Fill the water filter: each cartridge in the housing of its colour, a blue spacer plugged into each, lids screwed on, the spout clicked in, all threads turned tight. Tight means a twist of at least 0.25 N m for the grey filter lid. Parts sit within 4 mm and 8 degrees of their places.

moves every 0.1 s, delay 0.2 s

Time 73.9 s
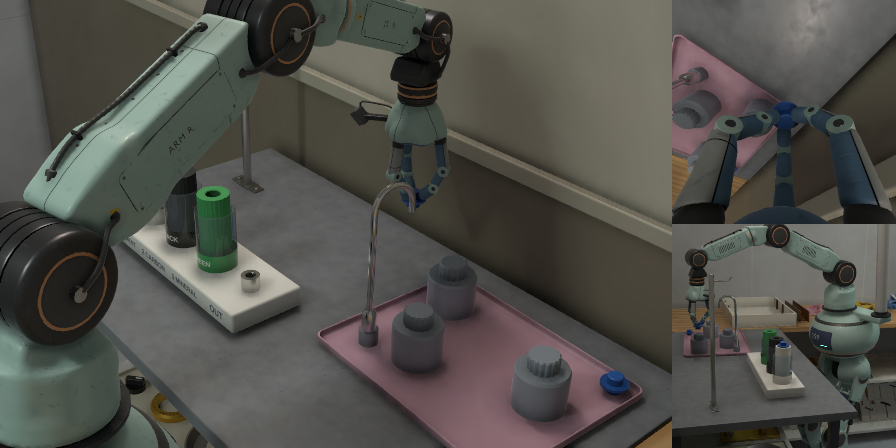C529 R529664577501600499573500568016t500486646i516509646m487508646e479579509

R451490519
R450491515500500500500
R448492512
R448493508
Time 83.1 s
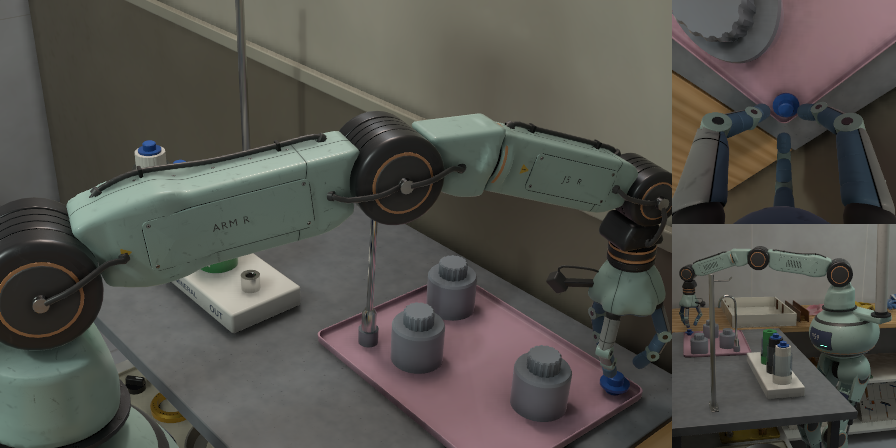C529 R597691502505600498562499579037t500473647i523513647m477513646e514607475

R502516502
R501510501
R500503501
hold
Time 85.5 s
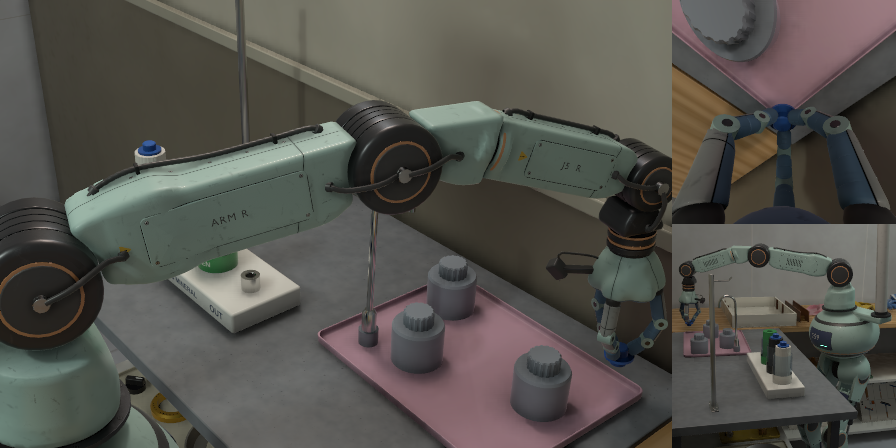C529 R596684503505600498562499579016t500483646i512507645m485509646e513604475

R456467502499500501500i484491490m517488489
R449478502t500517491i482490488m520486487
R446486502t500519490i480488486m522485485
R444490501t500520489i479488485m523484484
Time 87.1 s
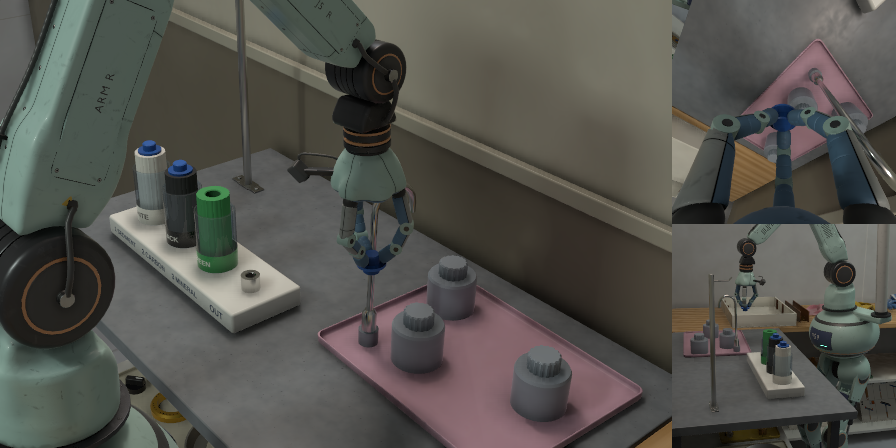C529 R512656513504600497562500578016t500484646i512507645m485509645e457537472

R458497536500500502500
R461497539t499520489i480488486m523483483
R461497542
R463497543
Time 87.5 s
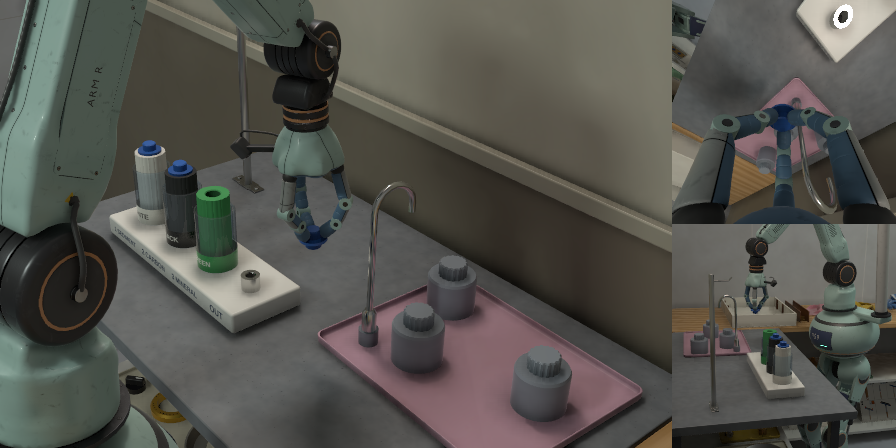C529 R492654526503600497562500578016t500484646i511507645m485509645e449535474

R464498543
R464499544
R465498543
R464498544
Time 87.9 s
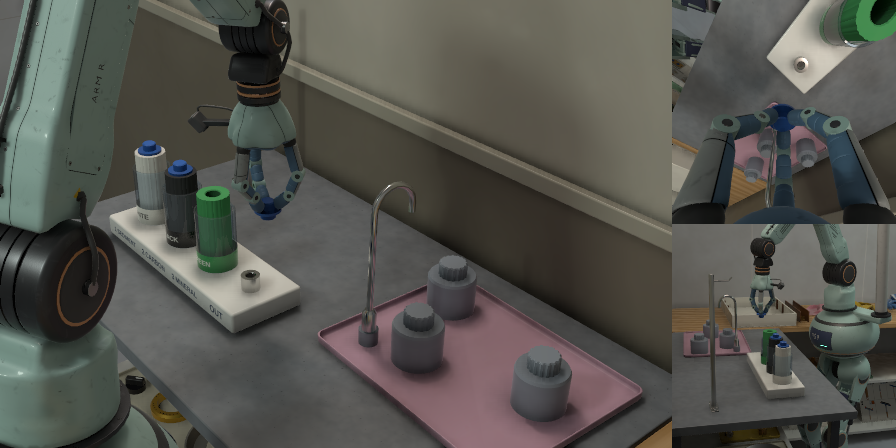C529 R473653546503600496562501578016t500483646i511507645m484508645e445537482

R464498543
R466499540t499518490i483489489m520484486
R475506531t499520489i481488487m523483484
R484512520t499520489
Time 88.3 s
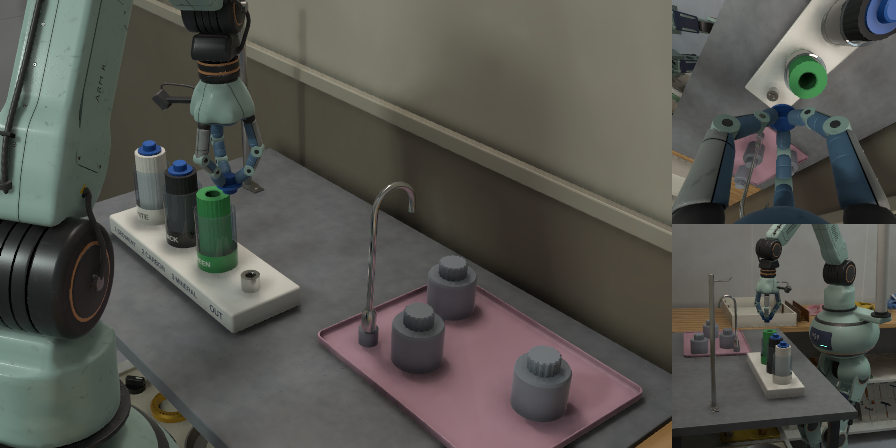C529 R457652565502600496562502578016t500483646i511507645m484508645e441542493

R493509509t499520489m523483483
R498503502t499515493i488492493m516486489
Rt499514493
Rt499514493
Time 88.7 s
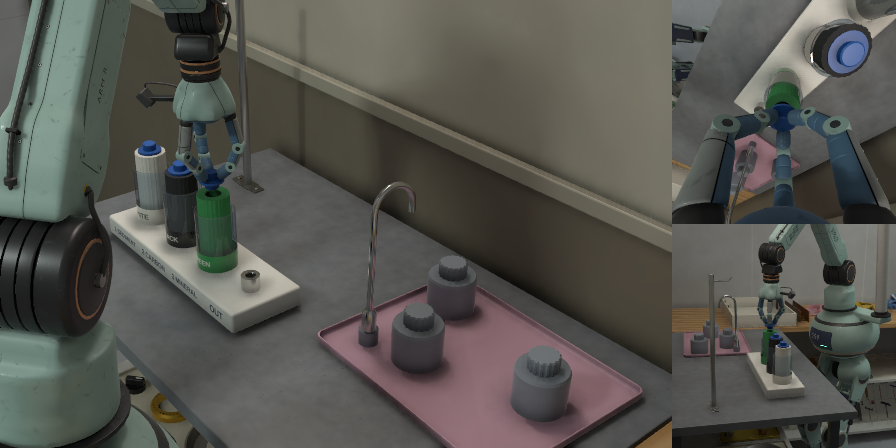C529 R451655572502600496562502578016t500483646i512507645m484508645e439547500

R501500500t499515492i488492493
hold
hold
hold
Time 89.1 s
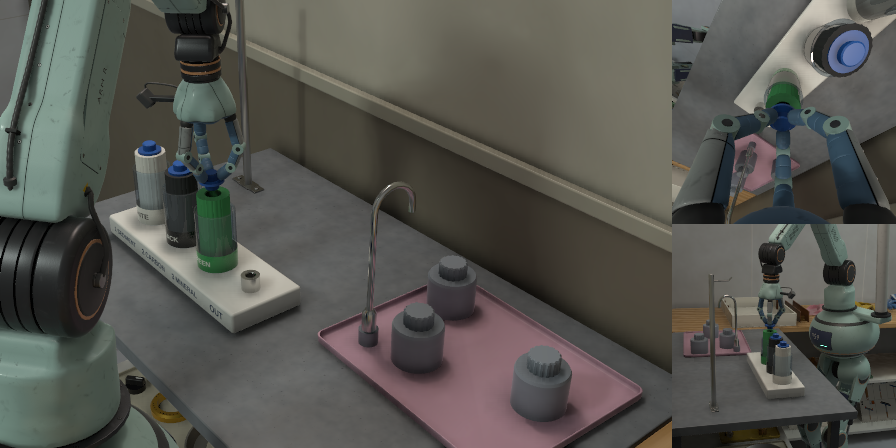C529 R451655572502600497562502578016t500483646i512507645m484508645e439547500

R501505500t499518491i485490491m519485487
R502509500t499518490i485490490m520485486
R501511500t499518490
R500510500t499519490
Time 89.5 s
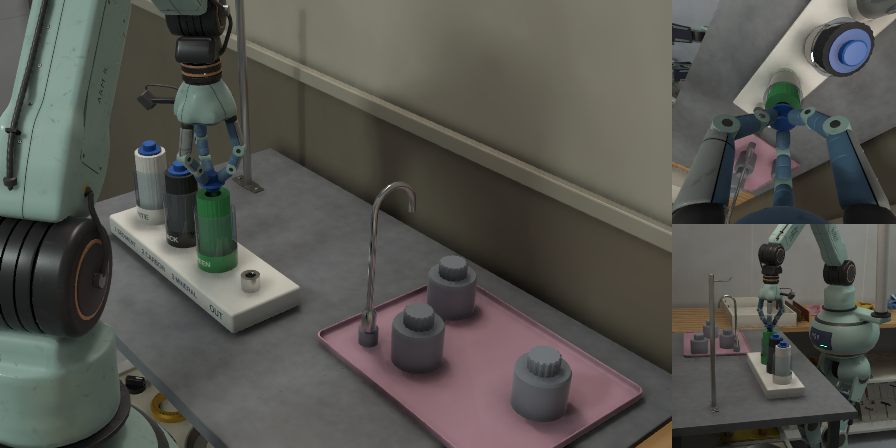C529 R452657572502600497562501578016t500483646i512507645m484508645e439547500

R500510500t499518490
R500512500t499521488i482488488m523483483
R501514500t499523486i479486485m526482480
R501514500t500524486i473484478m530484478
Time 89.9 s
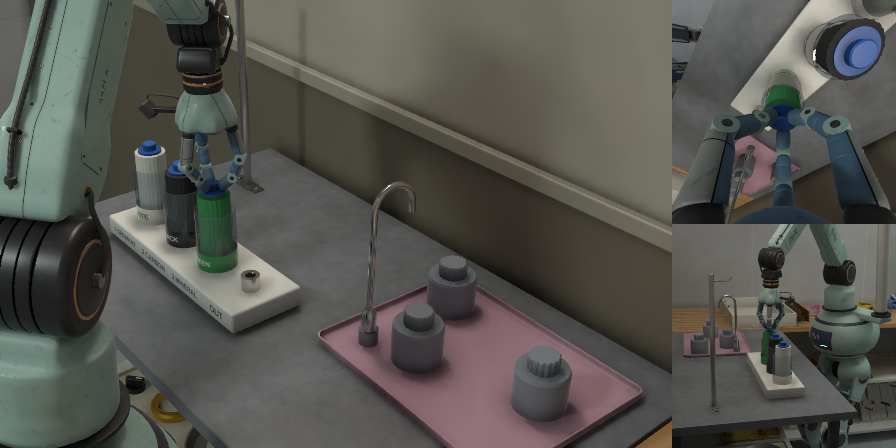C529 R452660572502600497562501578016t500483646i512507645m484508645e439549502

R501514500
R501514500i473484479m529484479
hold
hold
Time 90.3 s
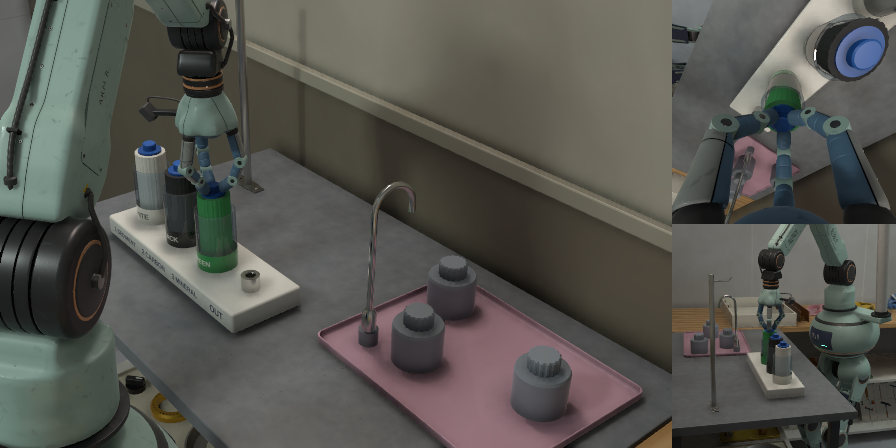C529 R452661572501600497562501578015t500484645i511507644m485509645e440549503

R501508500
R501503500t500518491i479488486m523487486
R501502500t500506497i492495496m508495496
Rt500499500i501501500m499500500
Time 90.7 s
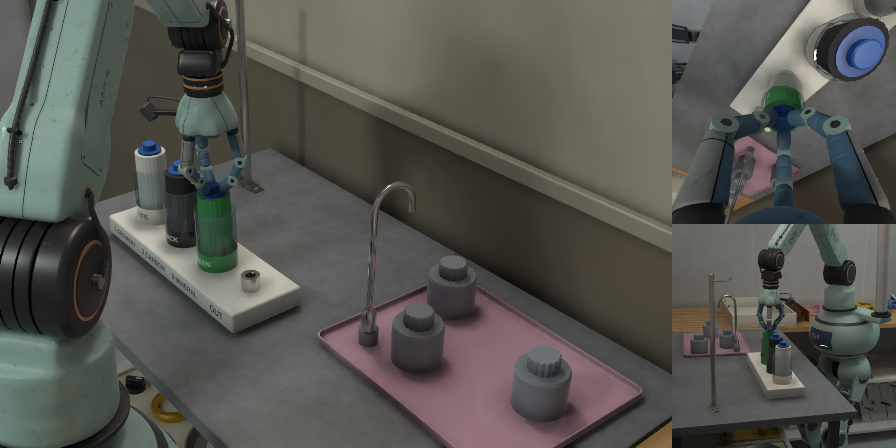C529 R452661572501600497562502578015t500484645i511507644m485509645e440549502

Rt500497500i502502500m498501500
Rt500496500i504503500m496502500
Rt500492501i510506502m494504501
Rt500490501i512507502m492505501
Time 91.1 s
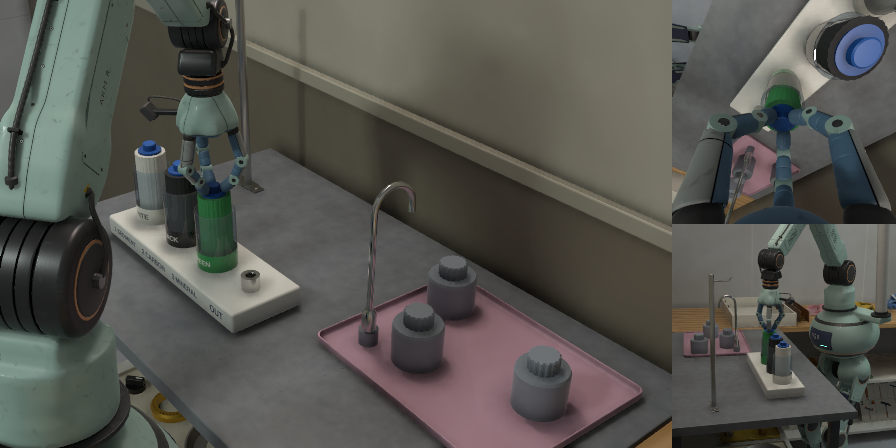C529 R452661572502600497562501578020t500481645i513507644m483509645e440549502

Rt500494501i513508503m492506502
Rt500499501i513508503m495504501
Ri512507504m500500501
Ri504502501
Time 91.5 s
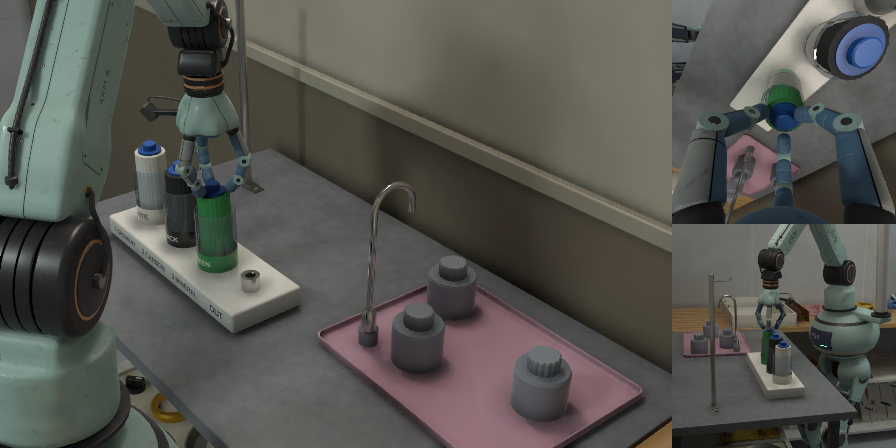C529 R452661572502600497562501578037t500472646i520512644m475514646e440549502

Ri497498500
Ri495497499
R500498500i496497500
R501487500500498500500
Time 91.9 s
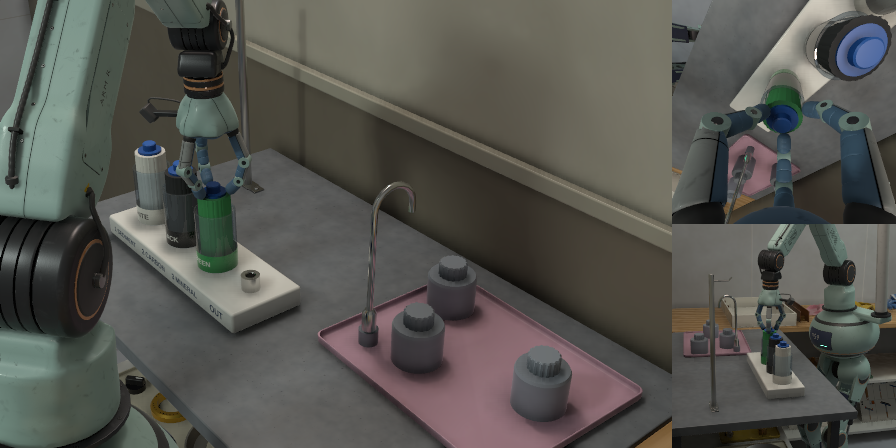C529 R452661572502600497562501578041t500473647i527516647m476514647e440549502

R505476501500496500500t500499500i499500500
R516471502500492501500
R529473504499488501500t500497500i501501500m498501500
R541483506499485501500t500498500
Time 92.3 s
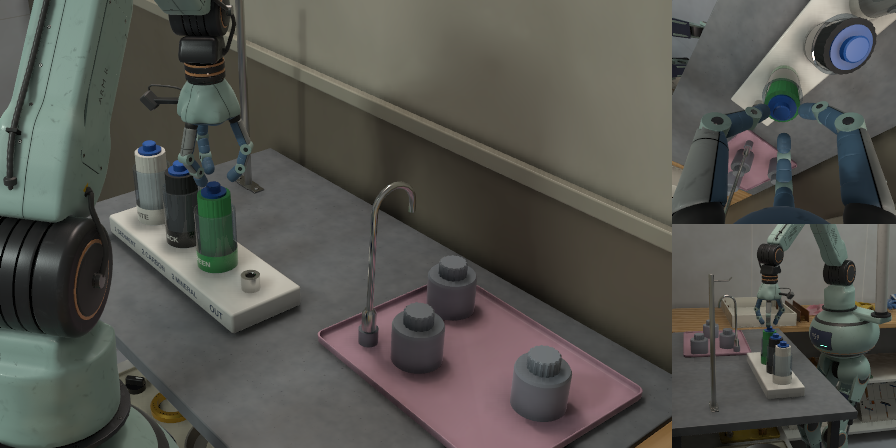C529 R453654572502600497559501581039t500473647i524514647m476514647e440547500

R550492509500483501500t500497500i503501500m497502500
R553497509500483501500i502501500
R554497507500483500500t500497500i503502500m498501500
R554499504500482500500i502501500
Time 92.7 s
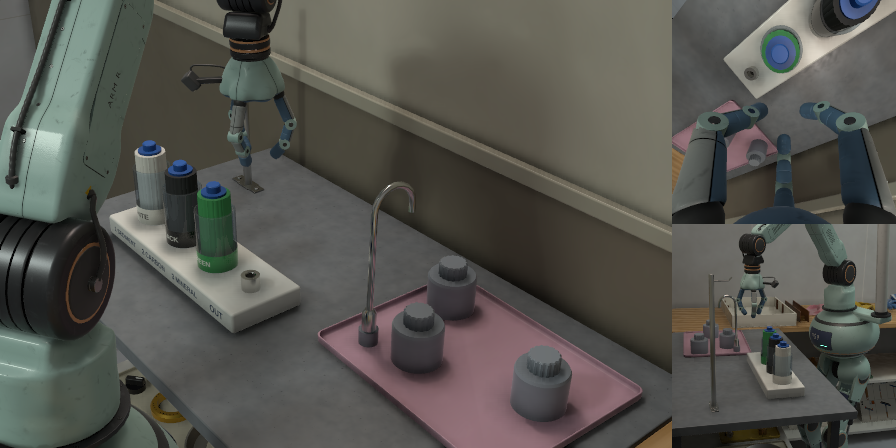C529 R472647575501600497538502592044t500470647i526515647m474515647e446549500

R554500501500481500500t500498500i502501500m498501500
R552501496501482500500
R552502491501482500500t500498500i502501500m498501500
R551504487500482500500
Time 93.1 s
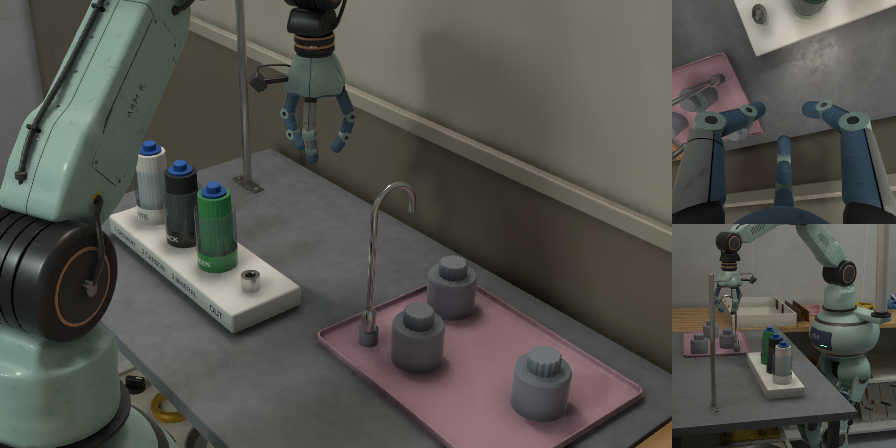C529 R495647577501600498512502599049t500467647i528516647m472516647e457556504

R551505483500481501500t500498500i502501500m498501500
R550506478500481501500
R547507476501482500500t500498500i502501500m498501500
R544510475501482500500
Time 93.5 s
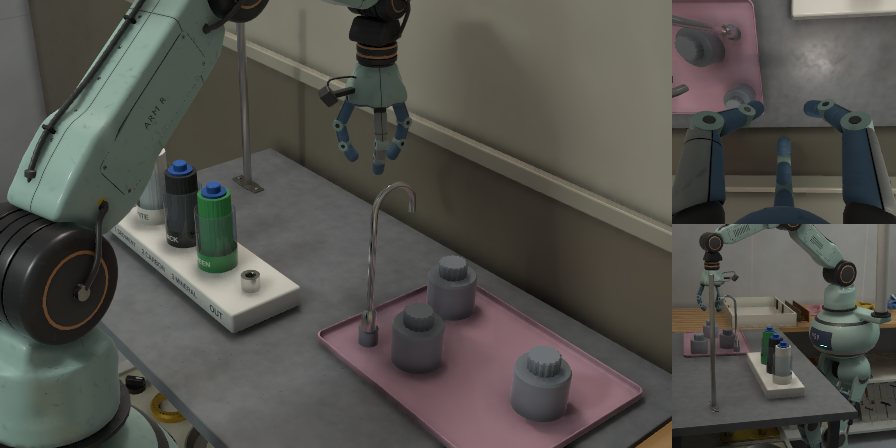C529 R518649571500600499485501599053t500465647i530517647m470517647e468561503

R542513475500482500500t500498500
R536520478500483500500
R531528481500484500500
R523538486500488500500
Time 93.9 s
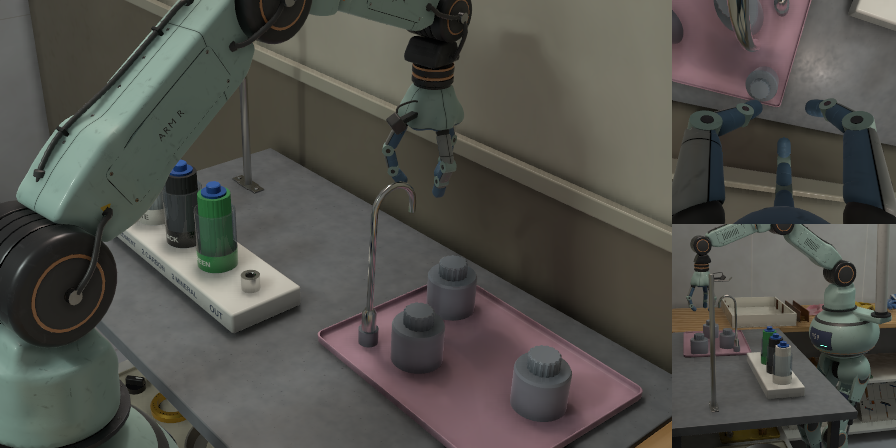C529 R537654560500600499459500591057t500463647i531518647m469518647e478566500

R516544491500492499500
R508543495500495499500
R502533498501497500500
R500518500
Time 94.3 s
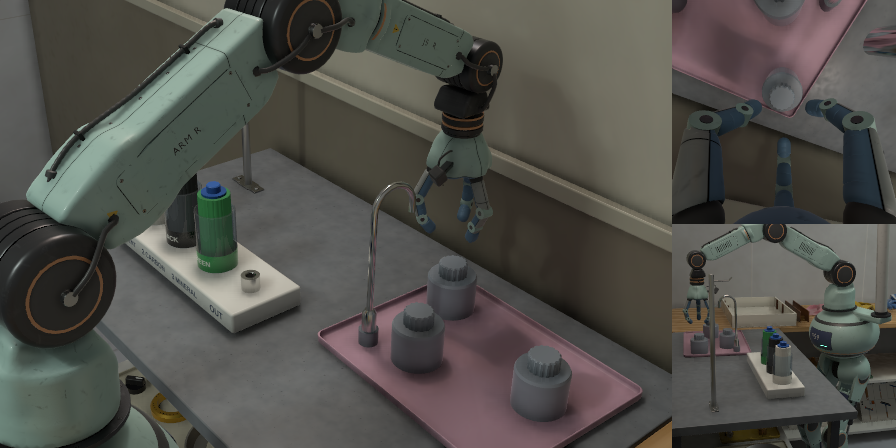C529 R546671554500600499445500583057t500463647i532518647m469518647e486574499

R500506500
R500500500500500499500
hold
hold
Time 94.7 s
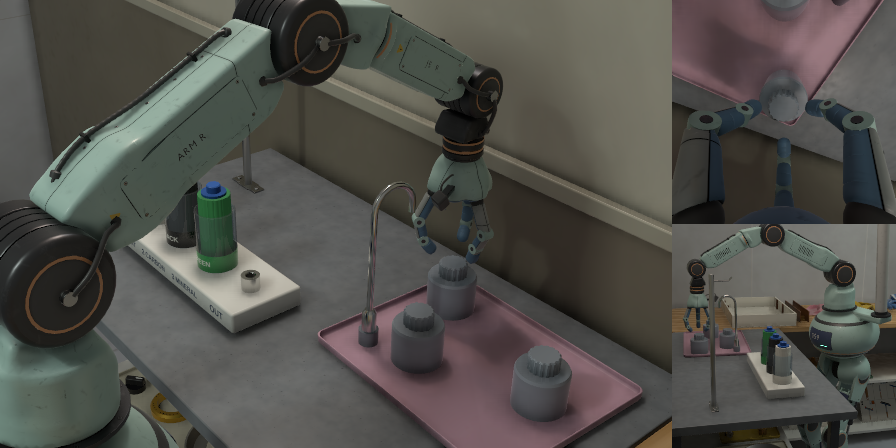C529 R546677554499600500443499582057t500463647i532518647m469518647e488578500

R499508500
R499516499
R499520499
R500518499
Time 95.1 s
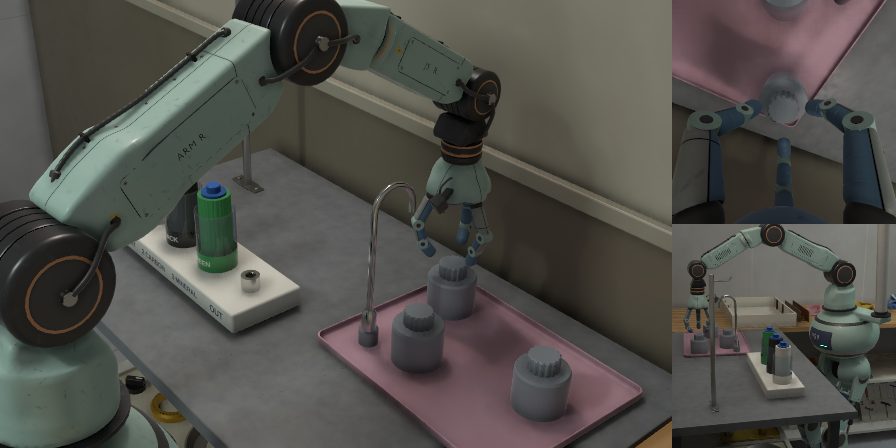C529 R546680554500600500443500582057t500463647i532518647m469518647e488578501

R500511500
R500504500
hold
Rt500506500i495497500m505497500
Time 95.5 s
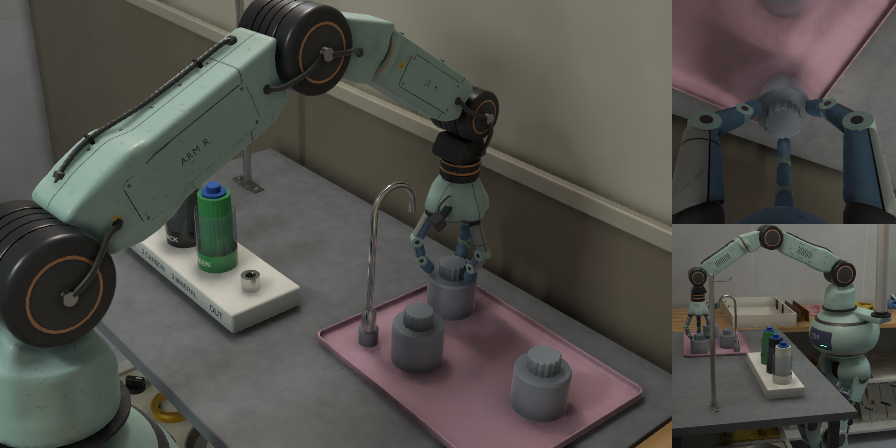C529 R546686554500600500443500582057t500463647i532518647m469518647e489582502

hold
Rt500506500i495497500m505497500
Rt500506500i495497500m505497500
Rt500506500i495497500m505497500
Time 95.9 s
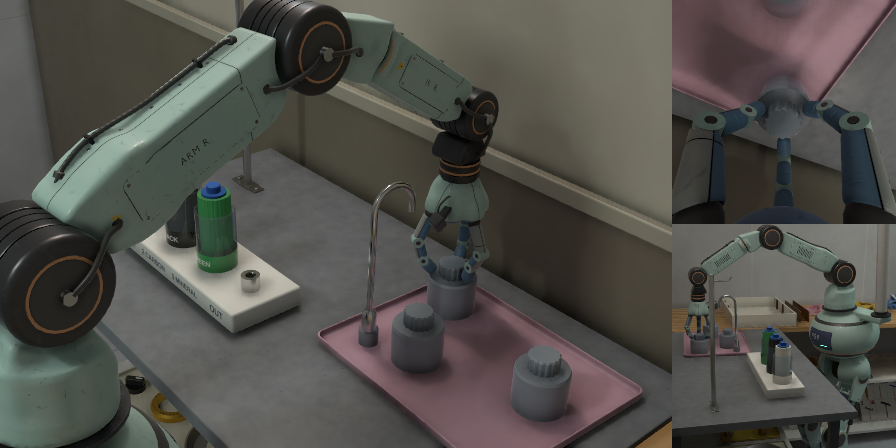C529 R546686554500600500443500582048t500468647i528516647m473516647e489582502

Rt500506500i495497500m505497500
Rt500503499i496498498m505497498
Rt500509496i488493494m513493494
Rt500515493i481489490m520488490
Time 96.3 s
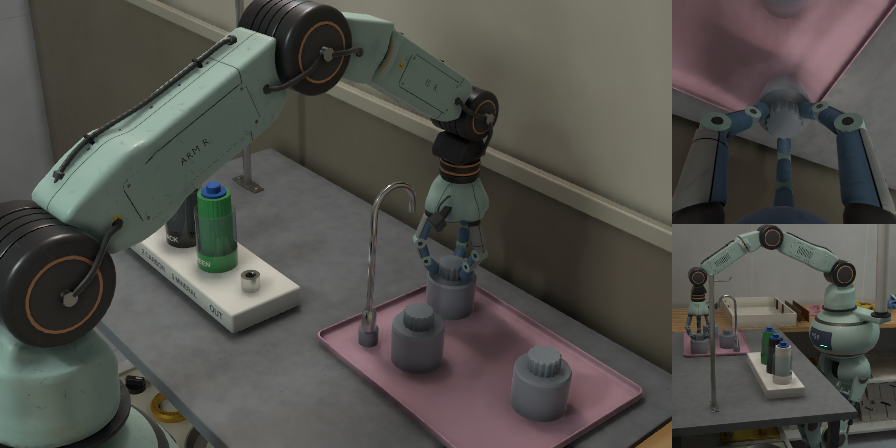C529 R546685554500600500443500582040t500472648i524514648m476514648e489581502

Rt500518493i479488490m522487489
Rt500517493
Rm521487489
hold
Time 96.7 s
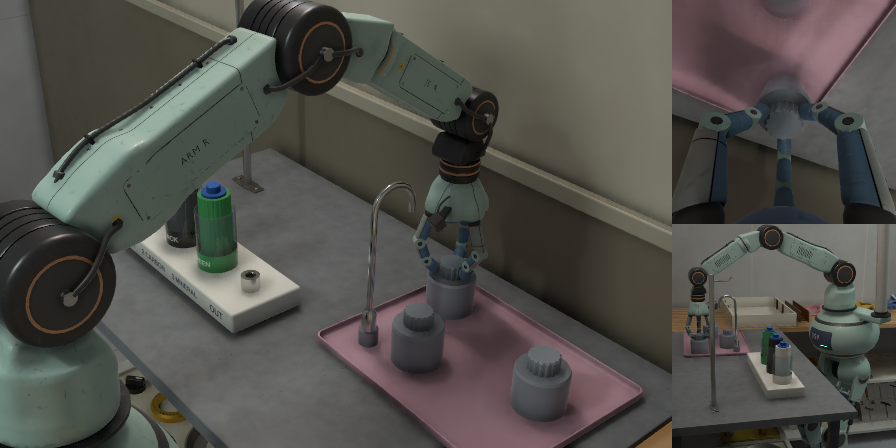C529 R546686554500600500443500582038t500473646i523513646m477514647e489582502

hold
R499485500500498500500
R498469501500496500500
R493456503500494500500
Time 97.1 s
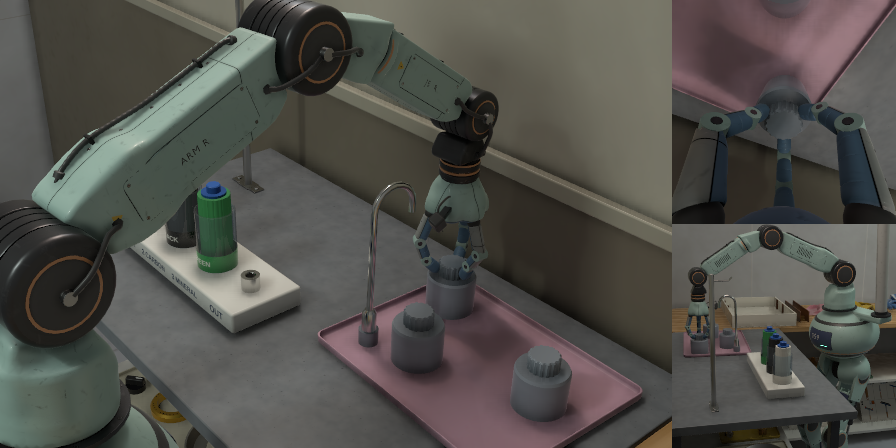C529 R545685554500600500443500582038t500473646i523513646m477514647e489582502

R487454505499492500500
R482458508499488501500
R479465509500485501500
R475471511500483500500
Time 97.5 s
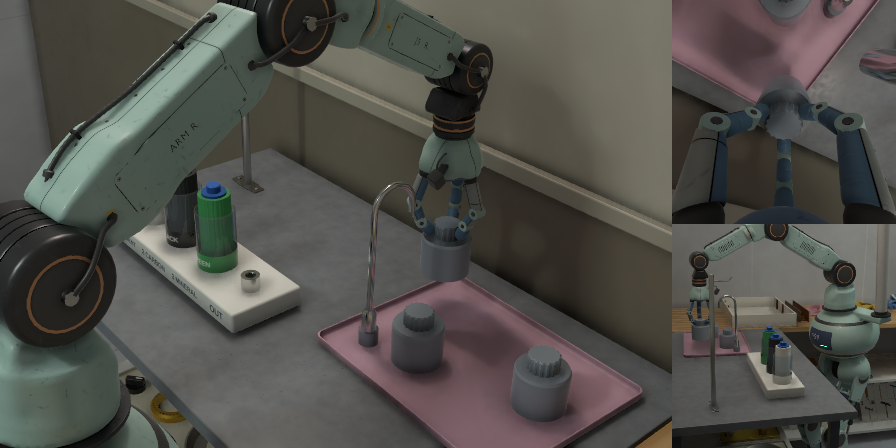C529 R542667556501600500434500576038t500473646i523513646m477514647e484572499

R471474513500481500500
R468476514500481501500
R465478515500481501500
R464479517500481500500
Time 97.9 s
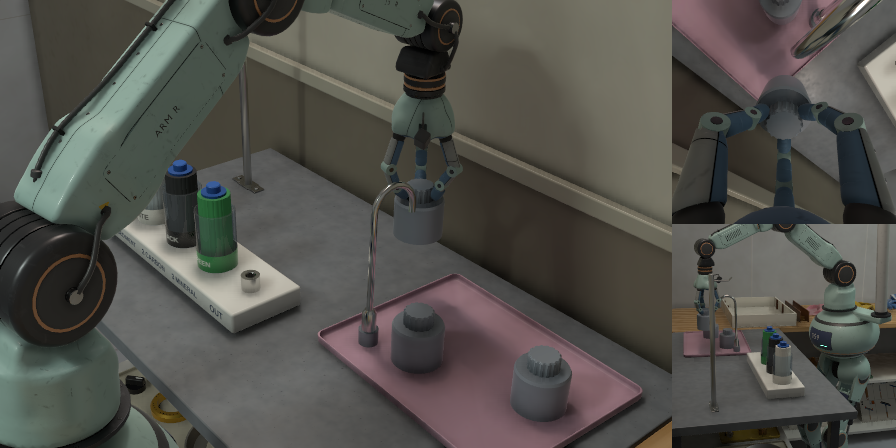C529 R530654561501600500417500556038t500473646i523513646m477514647e476564499

R464479517500481500500
R464479516500481501500
R463479516499481501500
R464480516499481501500
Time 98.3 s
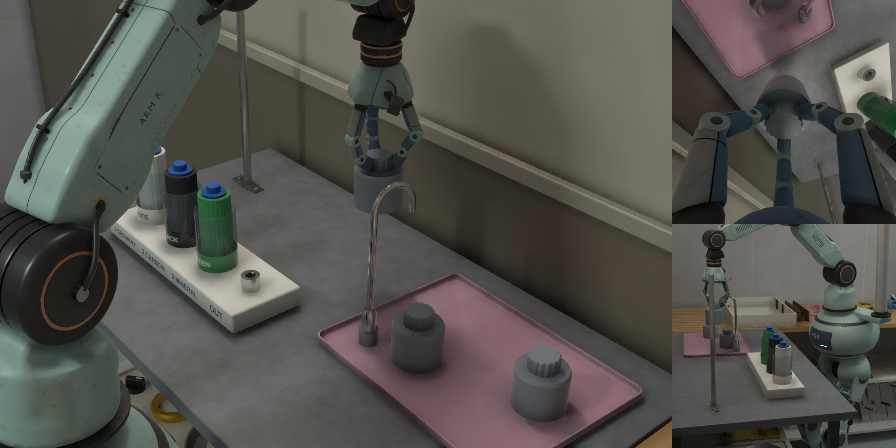C529 R515645568501600500404500530038t500473646i523513646m477514647e467557499

R463482517500481501500
R464484517500482500500
R463485516500481500500
R462487517500481501500
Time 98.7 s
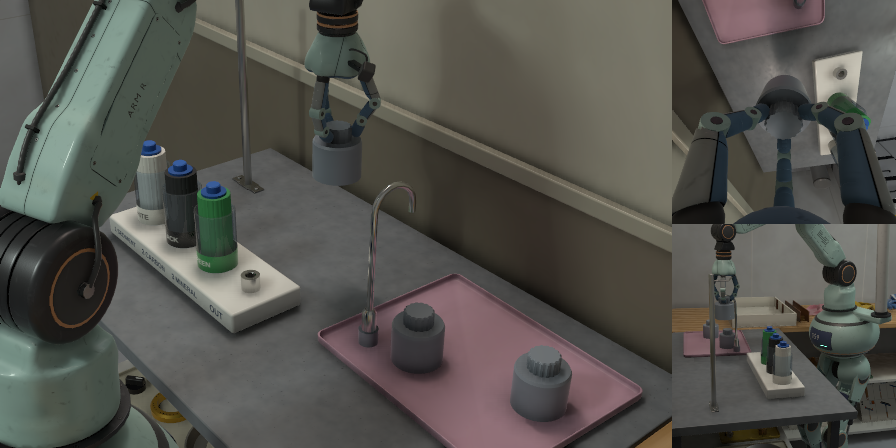C529 R499637575500600500400500502038t500473646i523513646m477514647e459553500

R463489517500482501500
R462491517500481500500
R462493517500481500500
R462495517500481501500
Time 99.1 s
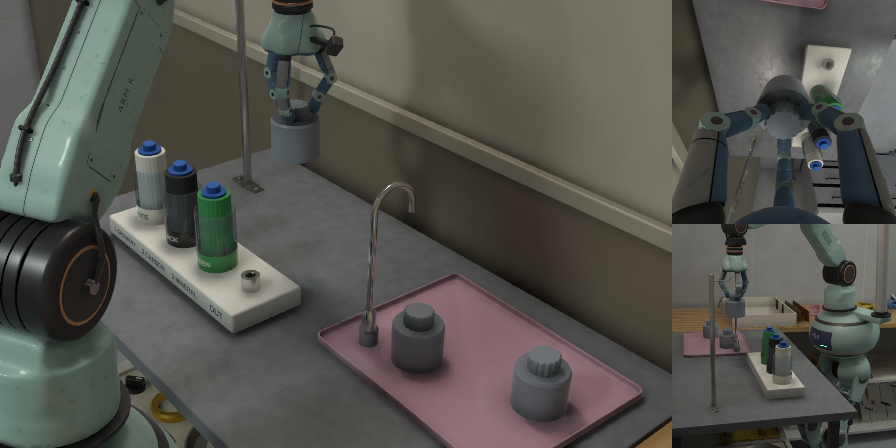C529 R482631582500600500404500473038t500473646i523513646m477514647e452552502

R461496518500481501500
R461498518500482501500
R461500518500482501500
R459503518500481500500
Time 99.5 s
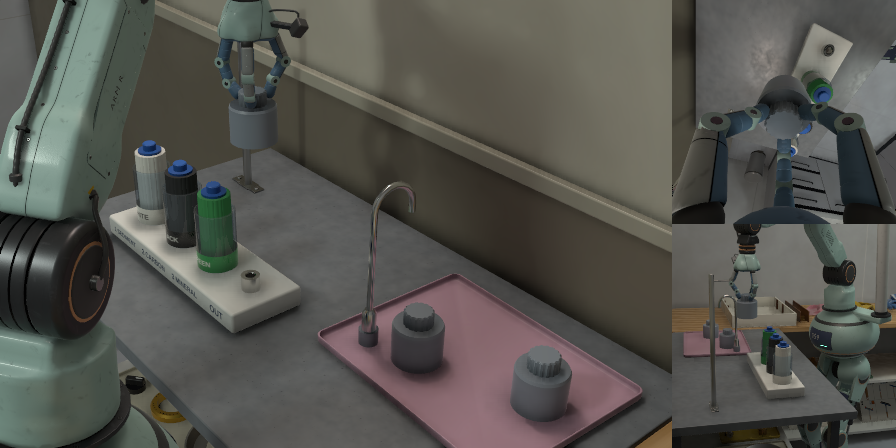C529 R465629589500600500415500447038t500473646i523513646m477514647e445553505

R460504518501481500500
R460505519500481501500
R460504519500481501500
R460505518500481500500m520486489
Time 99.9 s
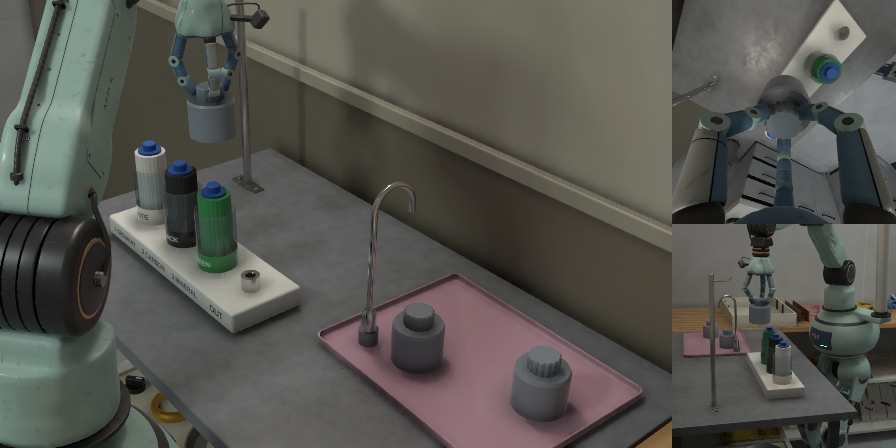C529 R450630596500600500431500428038t500473646i523513646m477514647e438556510

R459505518500481500500
R459505519500481501500
R462506518501483501500
R471511513501486500500
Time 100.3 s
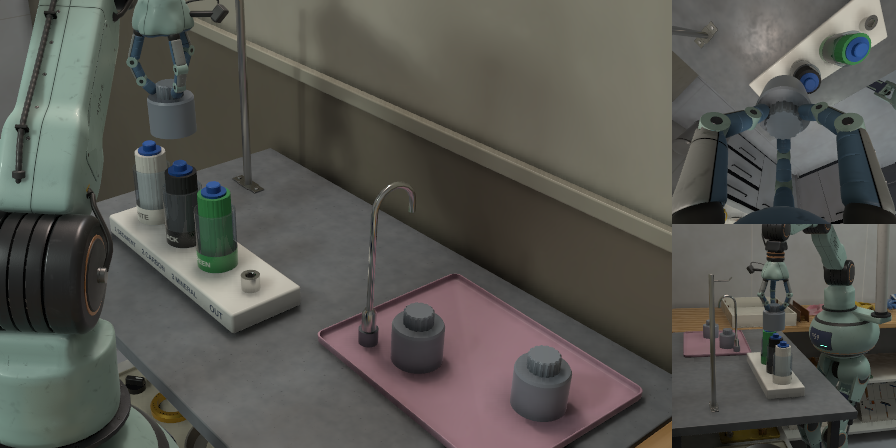C529 R430633605500600499457500410038t500473646i523513646m476513647e431563517

R483515507500490500500
R492511503
hold
hold
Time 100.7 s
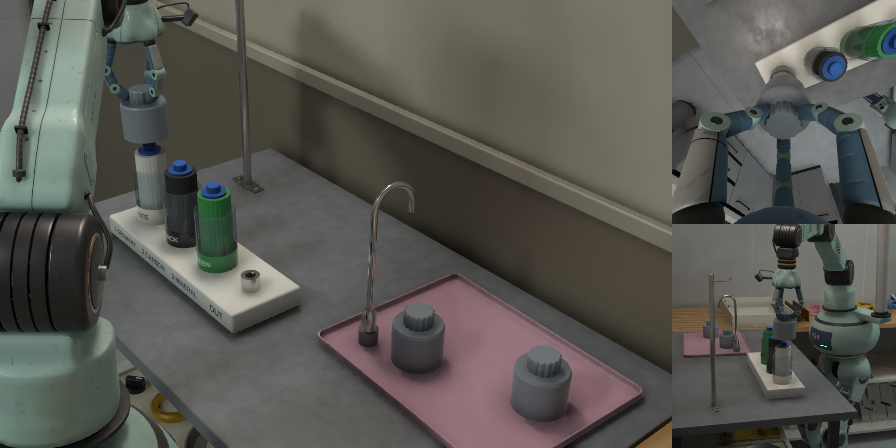C529 R419638609500600500475500403038t500473646i523513646m476513647e425570522

Ri481488491m521487489
hold
hold
R502510501
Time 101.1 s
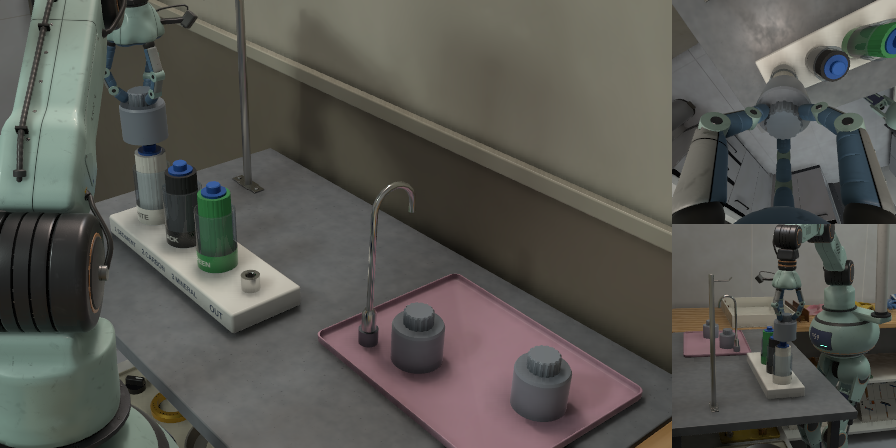C529 R419638609500600500475500403038t500473646i523513646m477513647e425571523

R504520502
R503526502
R502526501
R501521500
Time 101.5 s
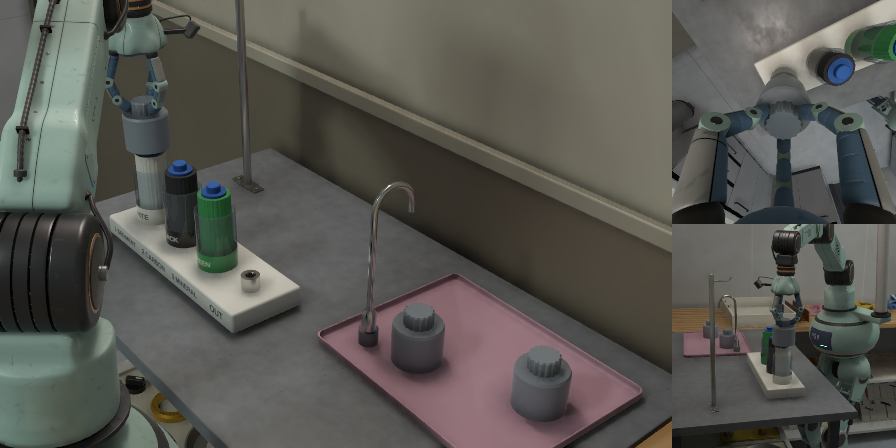C529 R420644610500600500475500403038t500473646i523513646m477513647e425572523

R500514500
R500510500
R500509500500499500500
R500505500
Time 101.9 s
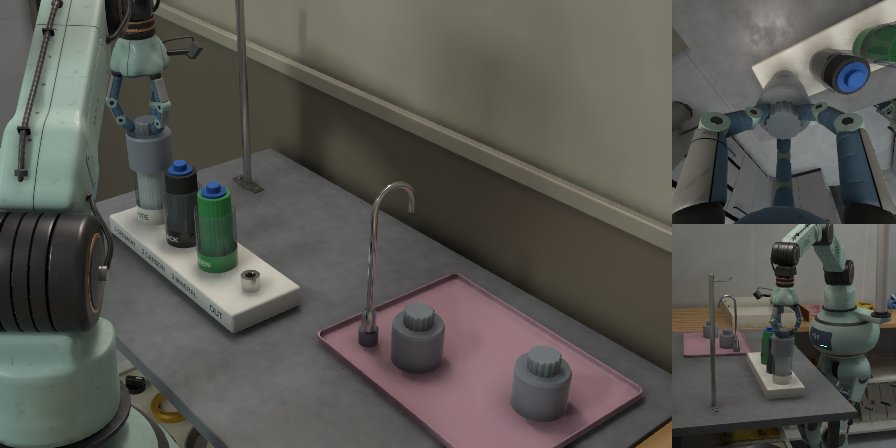C529 R420651610500600500475500403038t500473646i523513646m477513647e425574524

hold
R499503501500500500500
hold
hold
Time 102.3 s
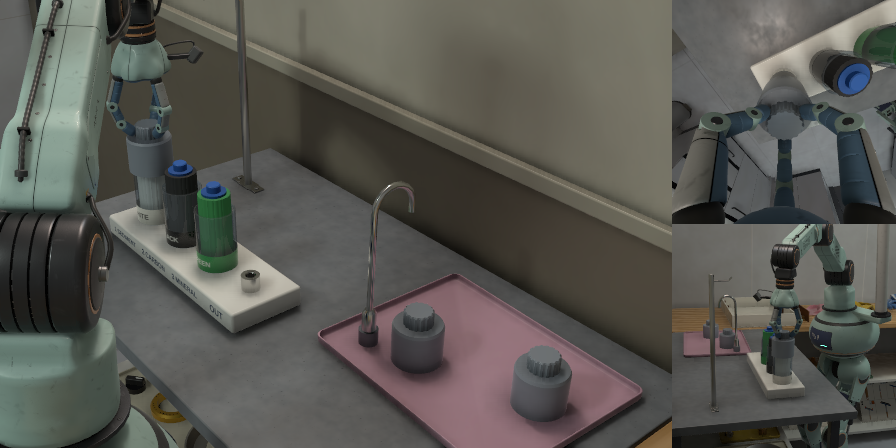C529 R420653610500600500475500403038t500474646i523514647m477514646e425574524

R499503502500521500500t500519492i476484487m524483486
R499503502500543500500t500528485i465478476m534477475
R500503501500551500500t500530484i462478474m535475473
R500503501501552499500i462479473
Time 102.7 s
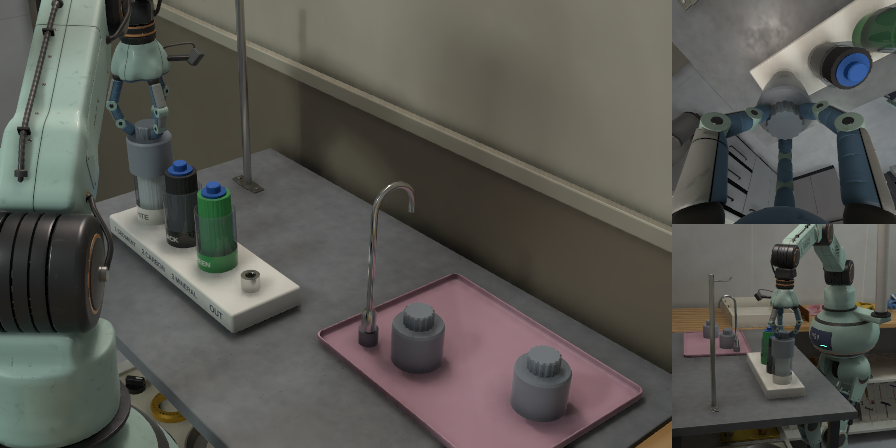C529 R420653610500600500464500407037t500474646i524513647m478515646e425574524

R500503501501552499500
R500503501500552500500
R500503501500553500500
R500502501500552500500
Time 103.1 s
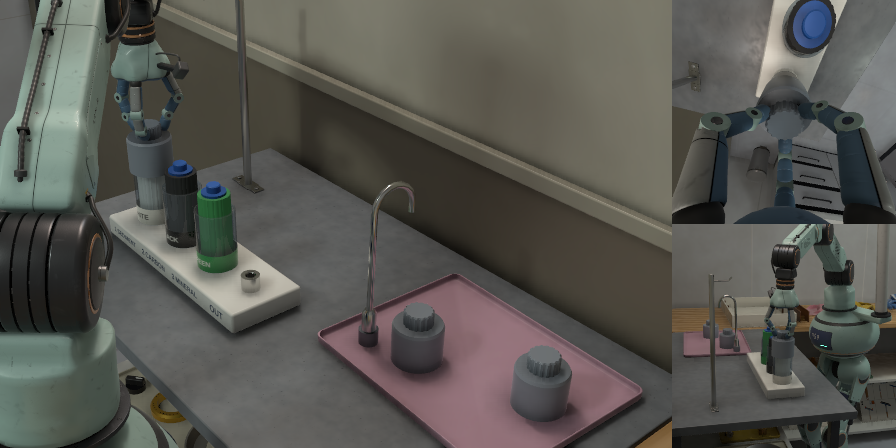C529 R420653610500600500406500466037t500474646i524512646m478514646e425573524

R499502501501552500500
R499502501501553500500
R499502500500552500500i462481474m534475474
R499502501500552500500
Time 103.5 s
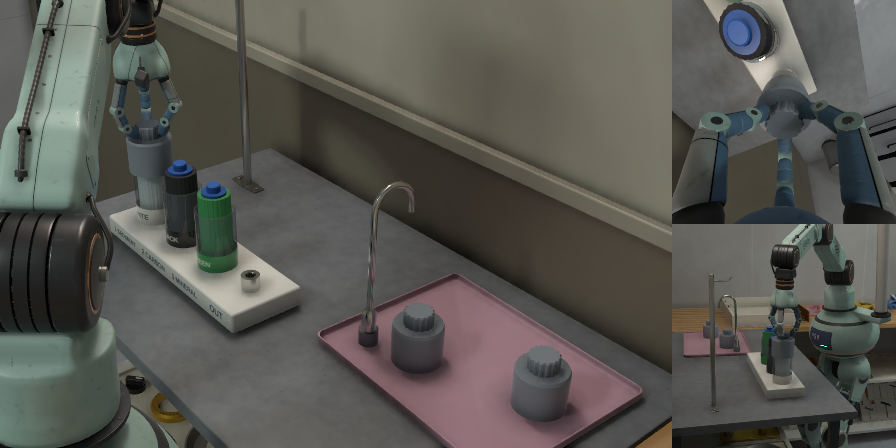C529 R420653610500600500408500540037t500474646i524512646m478514646e425574524

R499502501501551499500
R499502500501552499500
R499502501501553500500
R499502501501553500500
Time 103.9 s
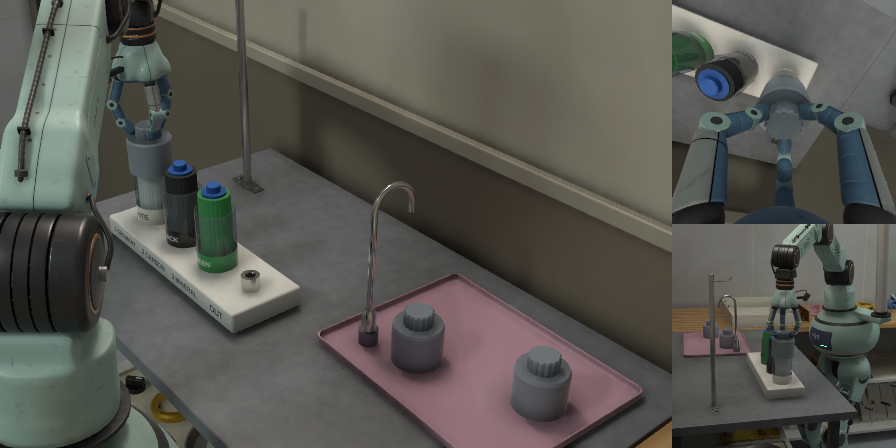C529 R420653610500600500461500592037t500474646i523513646m478513646e425574524

R499502501500552500500
R499502501500552500500
R499502501501552500500
R499502501501553499500
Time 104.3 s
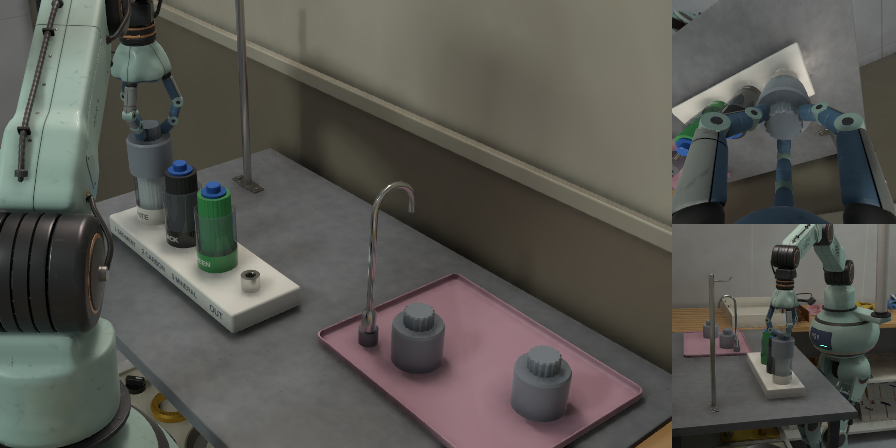C529 R420653610500600500537501593037t500474646i522513646m477513646e425574524

R499502501501552499500
R499502501501552500500
R499502501501552500500
R499502501500552500500
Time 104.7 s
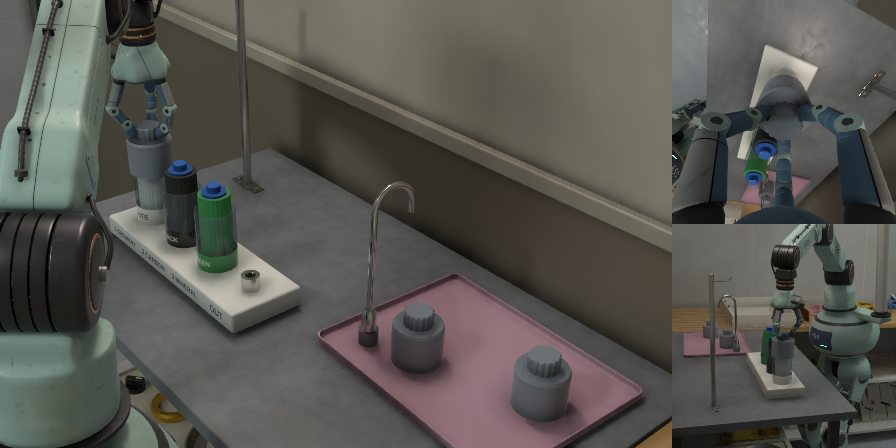C529 R420654610500600500591500541037t500474646i522514646m477513646e425574524

R498502501500553499500
R498502501501552499500i465479476m536476473
R499501501501551499500
R499501501501553499500
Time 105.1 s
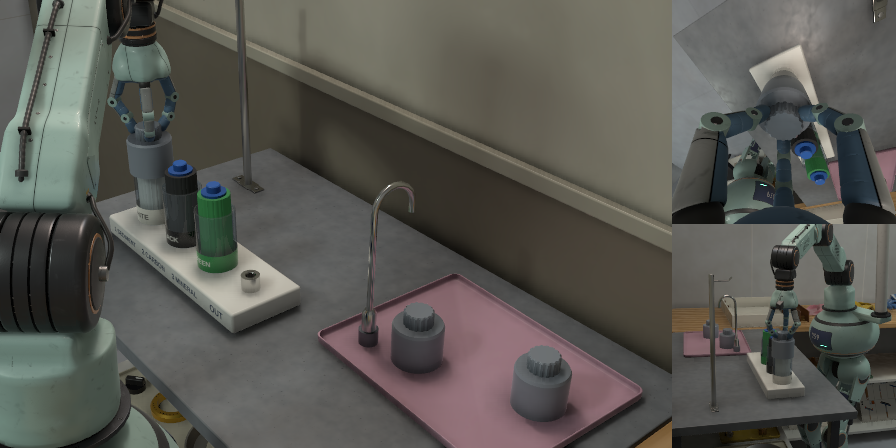C529 R420654610499600500597500475037t500474646i522514646m476513646e425574525

R499502501500552499500
R499501501500549500500
R499501502501531500500i464478475
hold
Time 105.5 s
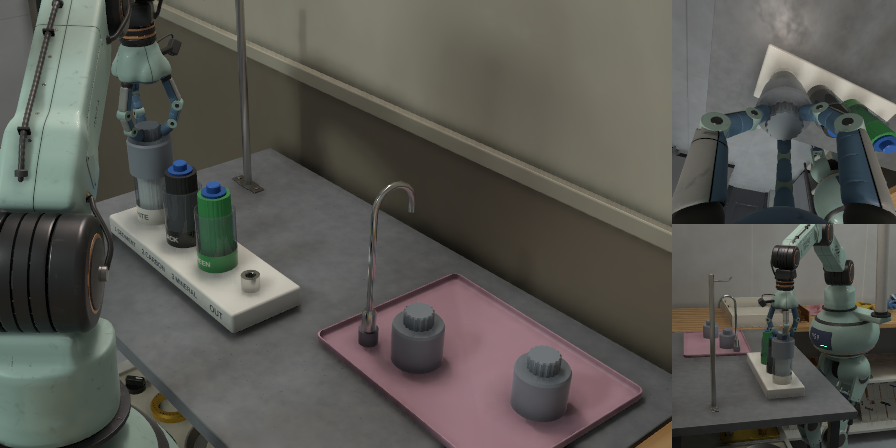C529 R420654610500600500545500411037t500475646i522514646m477514646e425574524

hold
hold
R499501501500499500500t500516493i480488490m520486489
R499501501500498500500t500499500i499500500m501500500
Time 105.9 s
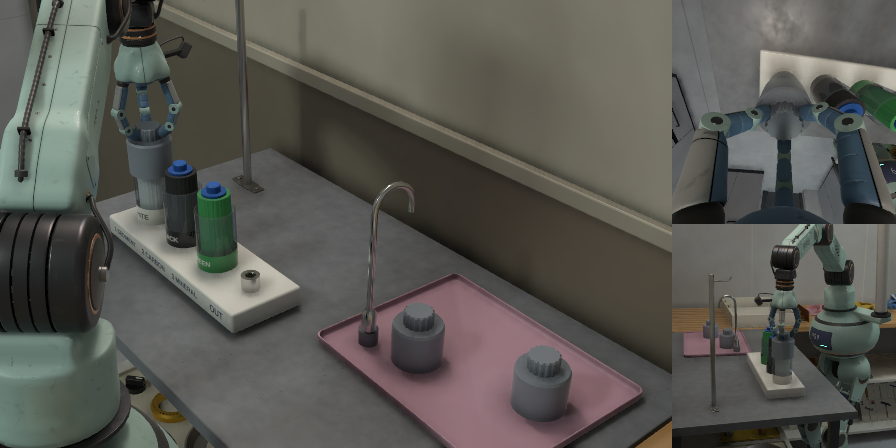C529 R420654610499600500528500404037t500475646i522514646m477514646e426574524

R499501501500498499500t500498500i502501500m498501500
R500501500500498499500t500496500i503501500m497502500
R500501500500497500500t500492500i507503500m494503500
R500500500500494500500t500491501i508503500m493503500
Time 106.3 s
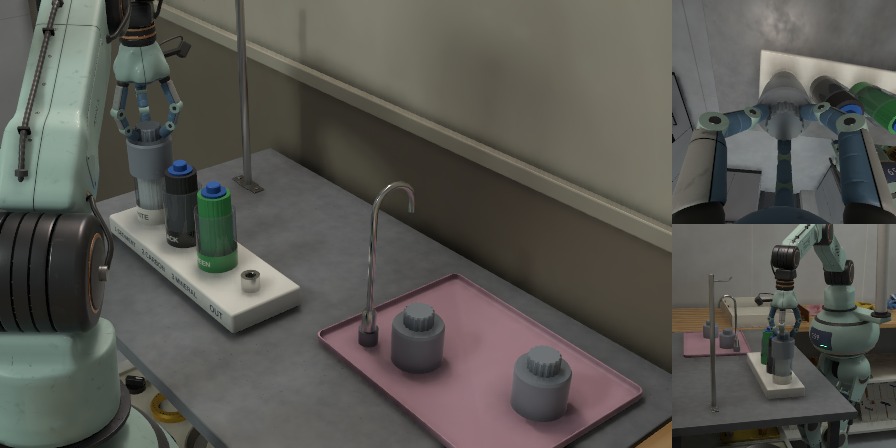C529 R420654610500600500530500405042t500472646i524516646m475515647e425574524

R500500499499477500500t500495501i505502500m496502500
R500500499499459500500
R500500500499450501500
R500499500500448501500
